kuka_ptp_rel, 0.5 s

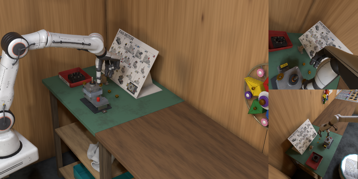R joints 9 13 93 13 49 -57, 700 -11 149, 1 0 -100, 94 35 1, 69, tips 28 5 178, 34 95 178, 9 95 178, -14 57 94, -30 56 84. Torso joints 367. Camera -599 -1577 1217, 61 62 -49, 72 -69 2

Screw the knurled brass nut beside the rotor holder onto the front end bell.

PTP_REL {A1 3.64, A2 1.30, A3 -1.78, A4 5.86, A5 11.20, A6 -23.96}
GRIP(36.4)
SET_thumb({thumb_x -6.9, thumb_y 38.6, thumb_z -0.4})
